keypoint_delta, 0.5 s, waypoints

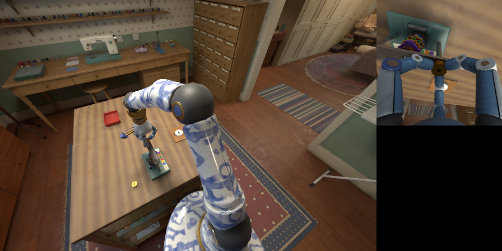R -212 583 454, 0 100 1, -23 -1 97, 21, tips 0 -19 132, 16 9 132, -16 9 132. Base. Camera 719, 0 72 70, 100 0 0

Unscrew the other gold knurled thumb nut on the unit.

R501499501516500534483500462t500508495i489493493m511493492 B500500500
